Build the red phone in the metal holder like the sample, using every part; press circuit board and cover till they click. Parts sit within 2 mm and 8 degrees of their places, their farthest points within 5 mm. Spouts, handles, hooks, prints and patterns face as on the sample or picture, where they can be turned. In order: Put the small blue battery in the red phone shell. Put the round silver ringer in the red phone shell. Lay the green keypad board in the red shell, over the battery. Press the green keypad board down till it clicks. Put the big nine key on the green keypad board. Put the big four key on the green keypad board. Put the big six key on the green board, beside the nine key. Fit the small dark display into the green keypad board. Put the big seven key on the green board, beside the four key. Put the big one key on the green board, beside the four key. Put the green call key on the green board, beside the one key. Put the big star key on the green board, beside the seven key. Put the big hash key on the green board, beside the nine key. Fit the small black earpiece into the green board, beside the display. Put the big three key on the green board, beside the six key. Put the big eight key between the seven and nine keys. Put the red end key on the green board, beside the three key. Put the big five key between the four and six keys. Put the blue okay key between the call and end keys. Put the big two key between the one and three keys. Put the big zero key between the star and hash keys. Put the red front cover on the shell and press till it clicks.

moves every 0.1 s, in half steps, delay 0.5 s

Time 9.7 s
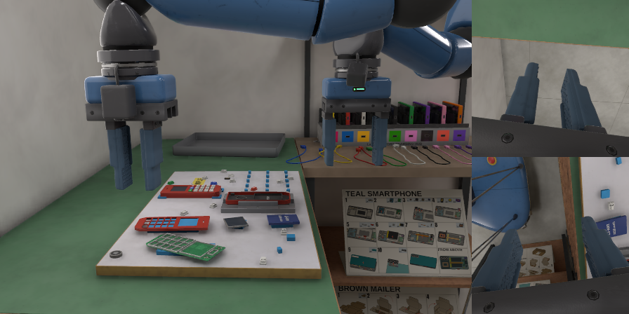C514 R543546419500600500400500505064e608504465 L468541379500600499598500482027e549484377

B521487509
B518488508
B515490507
B512492506
B509495504
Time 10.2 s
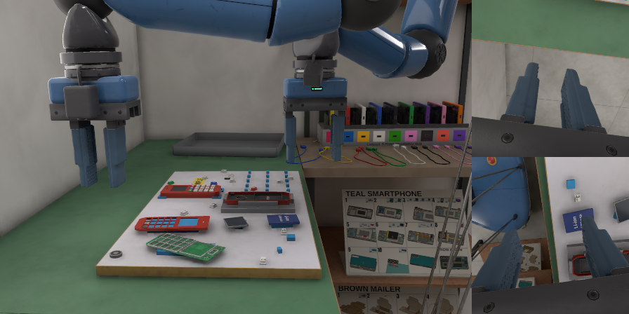C514 R529546427500600500400500500064e591504476 L456541383500600499599500487027e537484386

B506497502
hold
hold
hold
hold
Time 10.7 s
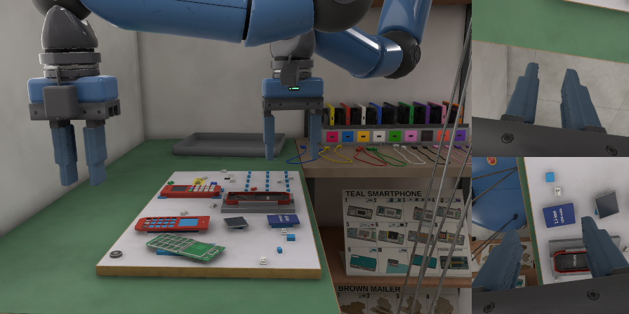C514 R522546431500600500400500497064e581504482 L450541385500600499599500490027e530484390

hold
hold
hold
R500508500e500508500 L500508500e500508500
R501522499e500522500 L501522499e500522500
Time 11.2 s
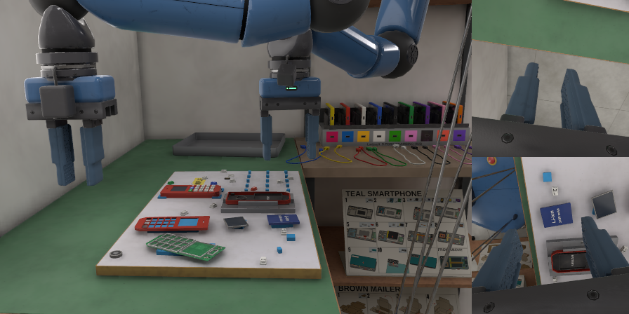C514 R521546431500600500400500497064e580504483 L449541385500600500600500490027e529484391

R501536499e500536500 L501536499e500536500
R500548500e501542501 L500548500e500542500
R499550501e501542501 L499548501e500542500
R499544501e501540501 L499542501e500540500
R500538500e500540500 L500538500e500540500
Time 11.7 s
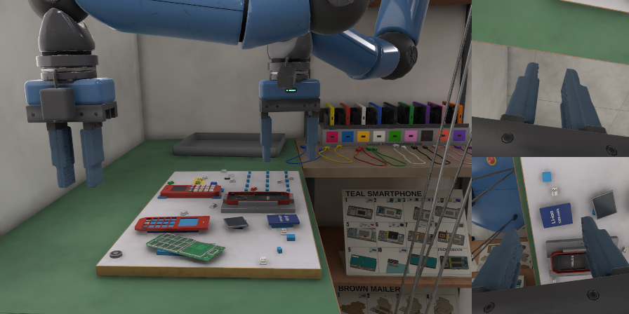C514 R521547431500600500400500497064e580505483 L449543385500600499600500490027e529485391

R503538500e500540500 L501540499e500540500
R503536500e500540500 L501538499e500540500
R500528500e499540499 L501528501e500540500
R500514500e499526499 L501512501e500526500
hold
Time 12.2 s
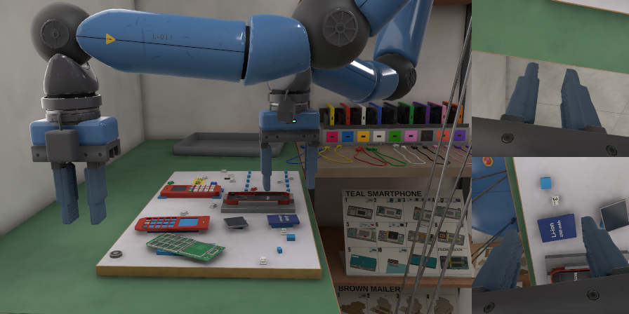C514 R521560431500600500400500497064e580516483 L449555385500600500600500490027e529496391

L500498500
hold
hold
R497506511
R494512522
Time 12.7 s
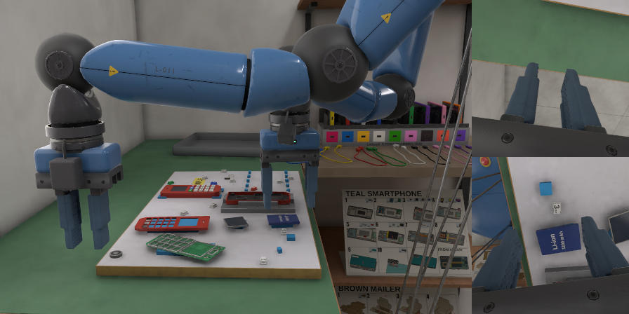C514 R521567431500600500400500497064e580526483 L449563385500600500600500490027e529506391

R493520534
R492526538
R495522524
R498516510
hold
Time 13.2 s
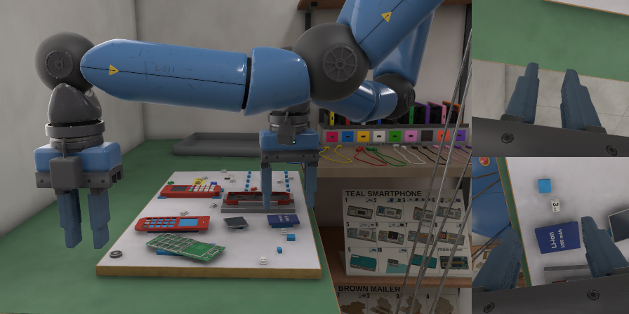C514 R521568433500600500400500497064e580526484 L449563385500600500600500490027e529506391

hold
R501500499
hold
hold
hold
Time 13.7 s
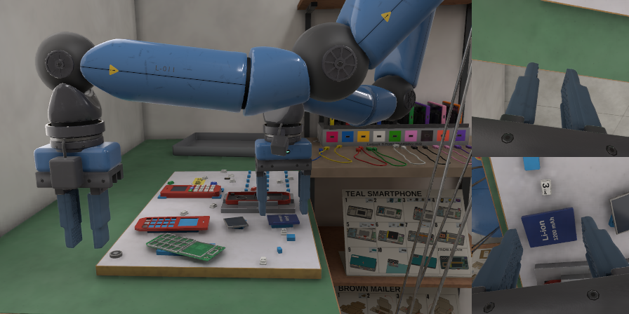C514 R519573439500600500400500497064e582527487 L449563385500600499600500490027e529506391

R500504500
R500508500
R500508500
R500508500
R500508500
R500508500
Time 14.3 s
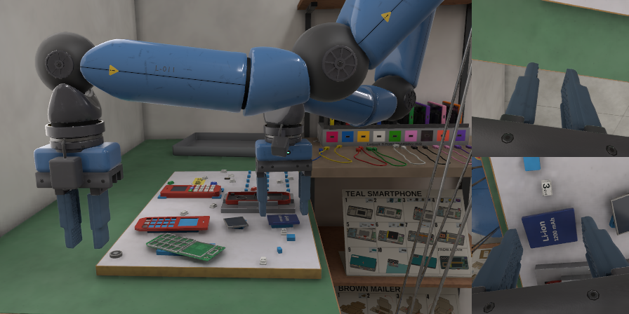C514 R519574439500600500400500497064e582527487 L449563385500600499600500490027e529506391

hold
hold
hold
R500500500500500500486
hold
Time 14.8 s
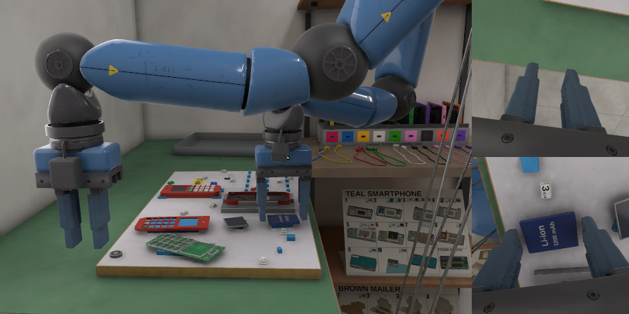C514 R519576439500600500400500497064e582527487 L449563385500600500600500490027e529506391

hold
hold
hold
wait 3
R500490500 L501500507500496500500
R501482501500496500500 L502500520500488500500
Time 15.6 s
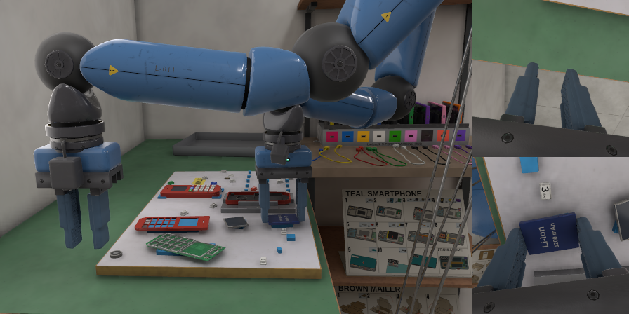C514 R519577439500600500400500497055e582527487 L449563385500600500600500490027e529506391

R500472506500486500500 L503508547500472500500
R498468510500472500500 L503518571501458501500
R498476516500452500500 L503526585501450501500
R498488521503436500500 L503532585500448500500
R496494523503428500500 L504536565500460500500
R494498522500426500500 L503534541500474500500
R496500523500426500500 L501524518500486500500
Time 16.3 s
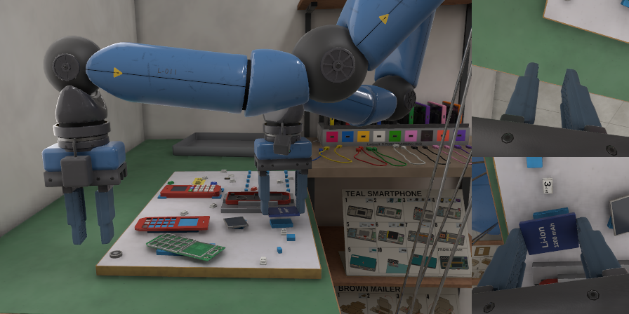C514 R519572440500600500401500489055e582527487 L450564392500600500600500506027e529506393

R496500523500426500500 L500512506
R496500523501426499500 L500506500
R496500523501424499500
R496498523500424500500
R496498523500426500500 L500498500
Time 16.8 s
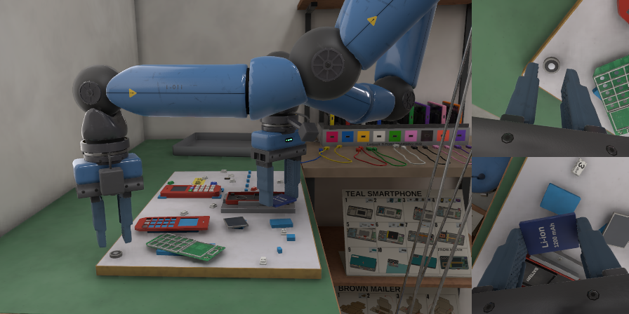C514 R518569446500600500427500432055e583527489 L450573410500600499591500541027e530506401

R495500524500426500500
R496500525500426500500
R498500524501424501500
R496500523501424501500
R495498521500426500500
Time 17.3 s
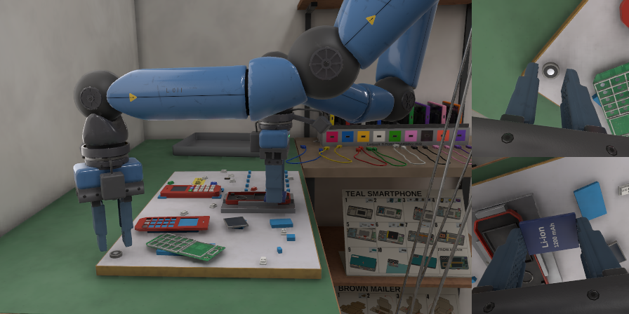C514 R517569452500600500490500400055e584528492 L450575410500600500591500542027e529506402

R496498523500426500500
R496500523501424499500
R496500523501426499500
R496500523500430500500
R497502520500438500500
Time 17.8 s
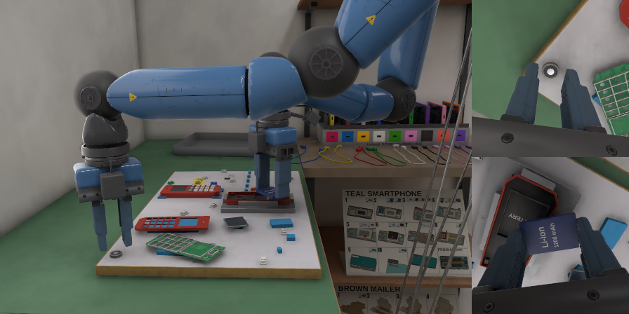C514 R516569459500600500559500419055e585529494 L450574410500600500591500542027e529506402

R498506513501458501500
R500512506501478501500
R500512503500492500500
R500508500
hold
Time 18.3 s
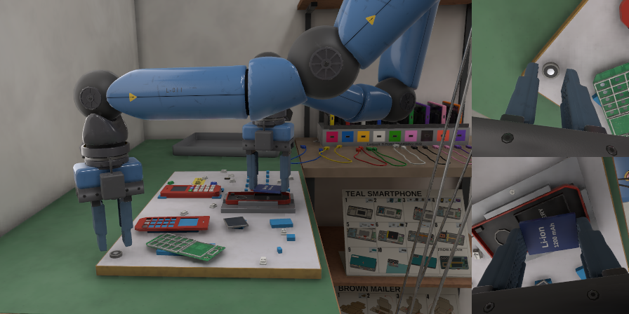C514 R515570465500600500597500475055e586529495 L450574410500600500591500542027e529506402

hold
R500500500
hold
R500500500500498500500
R500502500500496500500 L503504497
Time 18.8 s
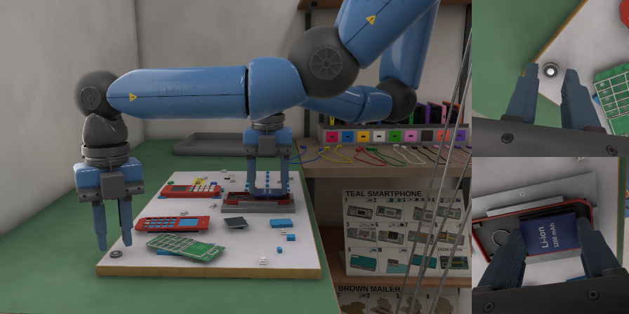C514 R514572466500600500600500490055e587529496 L450574410500600500591500542027e529506402

R500506500500496500500 L503510494
R500510500 L503512494
R500510500 L503512494
L503512497
L500510500501500501500
L500506500
hold
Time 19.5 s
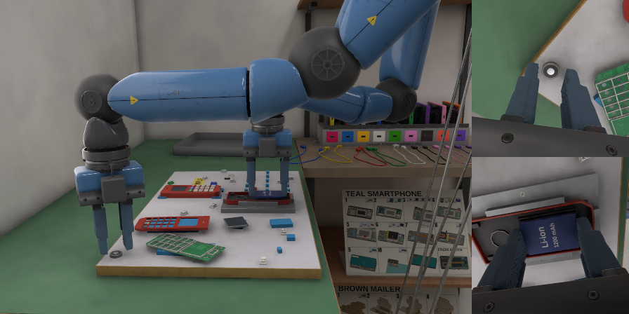C514 R514573466500600500600500492055e587529496 L451576409500600500591500542027e530506402

hold
hold
R500502500500500500510 L500498500500500500488
R500502500500500500505
hold
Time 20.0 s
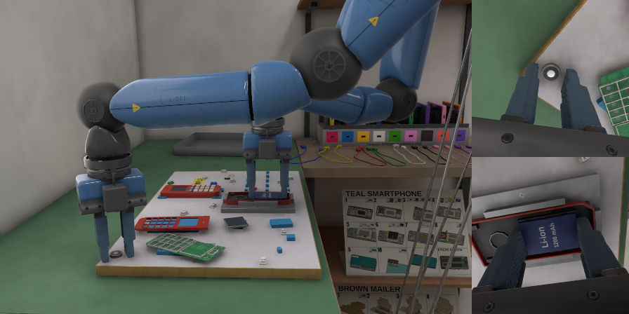C514 R514574466500600500600500492055e587529496 L451579409499600500591500542027e530506401

hold
hold
hold
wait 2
R500492500 L500492500
R501484501500500500460 L503482503
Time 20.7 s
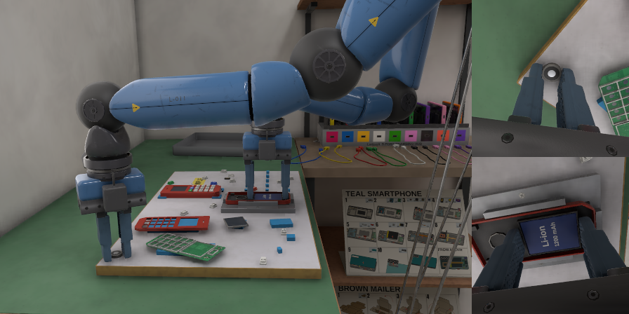C514 R514574466500600500600500492060e587529496 L451578409499600500591500542019e530507401

R500478503 L512470516500504500500
R498478510500498500500 L526464531500508500500
R490484534499496501500 L545468551499514499500
R480492560500494500500 L561478571500518497500
R472498581500490500500 L568488581500520500500
R467500594500488500500 L568498581500520500500
R466500598500488500500 L568502579501520499500
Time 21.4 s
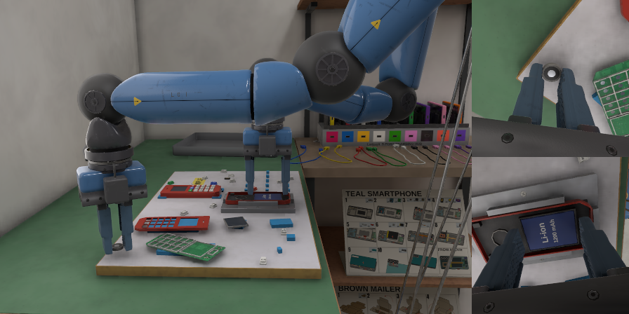C514 R514571466500600500600500492060e587529496 L452575410499600500591501541019e532508402

R466500598501488501500 L568500579501522499500
R466500598503488500500 L570500580500522497500
R467498597503490500500 L568500581500520500500
R469500592501490501500 L568500581500520500500
R471500583500490500500 L567500580501520499500
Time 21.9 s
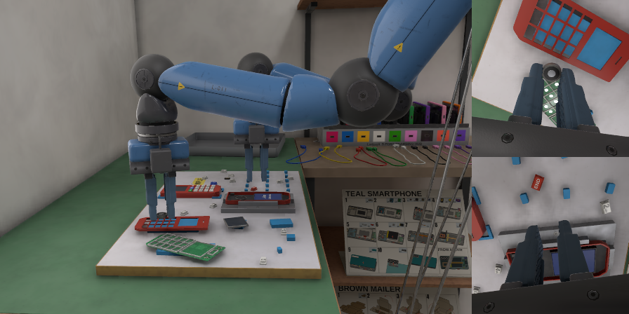C514 R508569484500600499600500500020e585529499 L468569429499600500597501525019e546517408

R480498557500492500500 L561500571501518499500
R489498529 L553502562500516500500
R495500513 L536508541500510500500
R500500503 L516512517501506499500
L504512504501502499500
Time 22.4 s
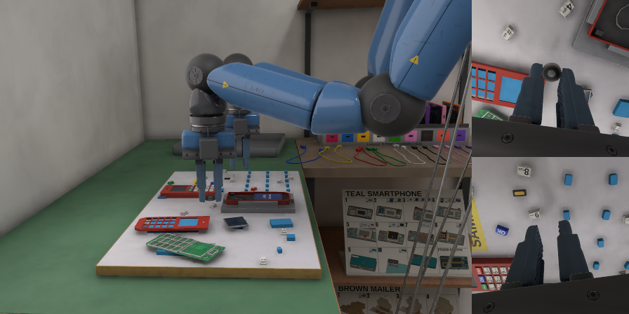C514 R499570511500600500599500511020e577527505 L488569451499600500600501505019e558522414

L500510500
hold
hold
hold
hold
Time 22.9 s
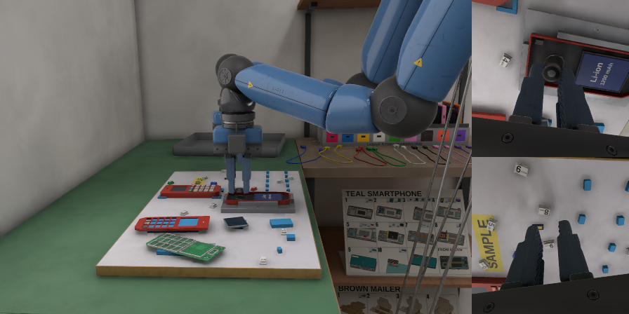C514 R496569520500600499599500514020e574526507 L500571465500600500600500492019e563523417

hold
R501498499
hold
hold
hold
L504500502
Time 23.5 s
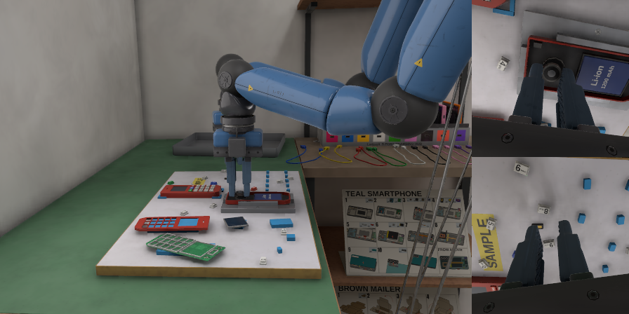C514 R496569519500600500599500514020e574526507 L500572465500600500600500492019e563523417

L504502502
L503506500
L501508501
L500506500
L500504500
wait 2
L500500500500500500510
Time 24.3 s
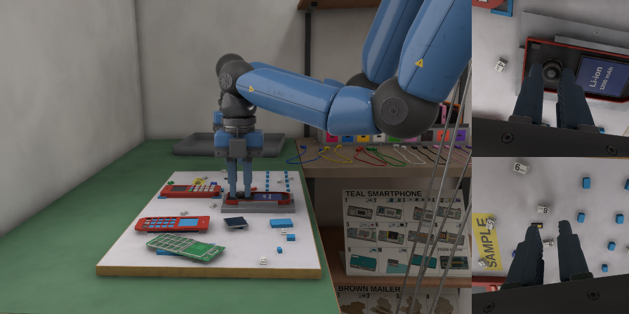C514 R496569519500600500599500514020e574526507 L500573465500600500600500492019e563523417

L500500500500500500505
hold
hold
hold
hold
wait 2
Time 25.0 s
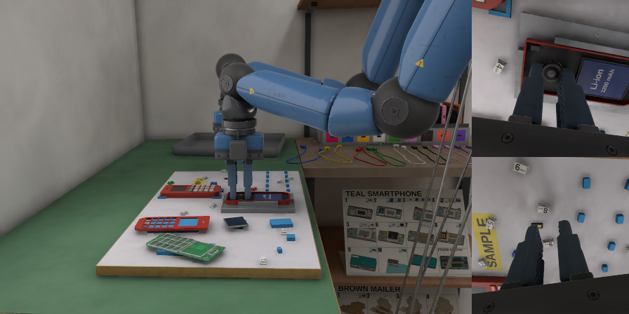C514 R496569519500600500599500514020e574526507 L500574465500600500600500492019e563524417

L500494500
L500486500500500500538
L500480497500498500500
L496478490500494500500
L484484471500482500500
L473494448500466500500
R499500499 L463498428500454500500
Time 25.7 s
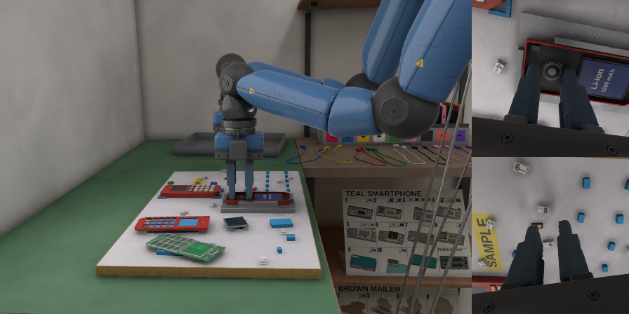C514 R496569519500600500599500514020e574526507 L500574465500600500600500492024e563524417

L454500417500446500500
L453500412500444500500
L455500411500444500500
L455500414500444500500
L455500414500444500500
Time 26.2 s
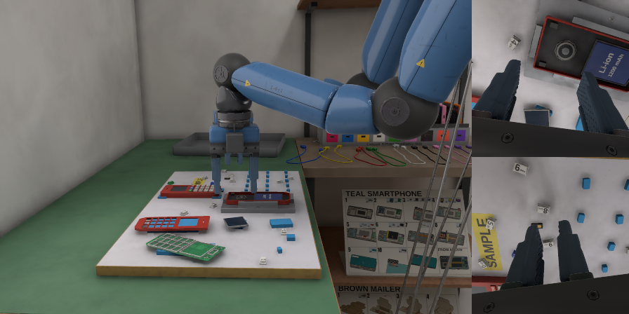C514 R496569519500600500599500514020e574526507 L497569459500600500600500507062e562524415

L455504414499444499500
L457510419497448500500
L467516438499460501500
L479520460499474501500
L491516481499486501500
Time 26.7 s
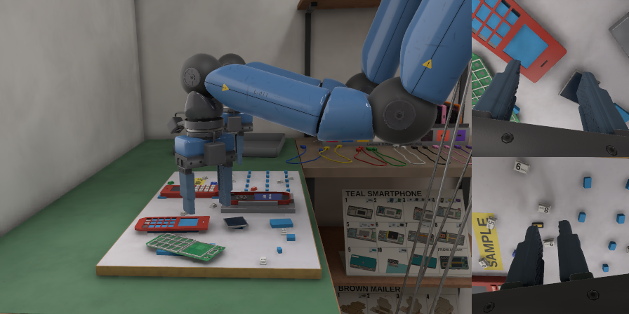C514 R496569519500600500599500514020e574526507 L484570435500600501582500557062e558523408

L497510494
L500506500
hold
hold
hold
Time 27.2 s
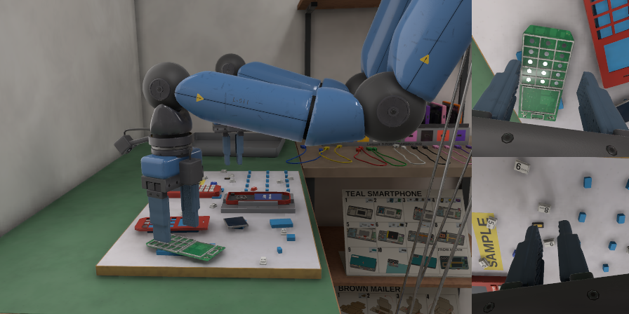C514 R496569519500600500599500514020e574526507 L474573416500600500551500586062e552521402

L500502500
L500506500
L501508499
L501508499
hold
hold
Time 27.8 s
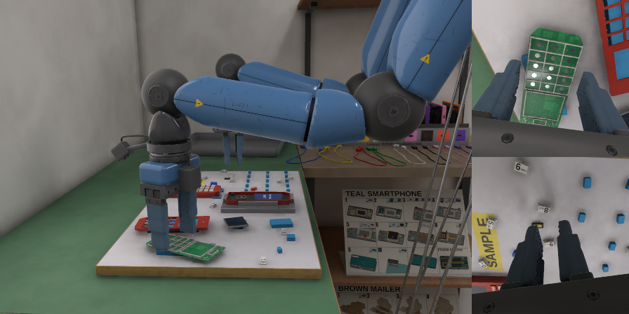C514 R496569519500600500599500514020e574526507 L473575415500600500549500587062e552521402

hold
L500500500500500500482
hold
hold
hold
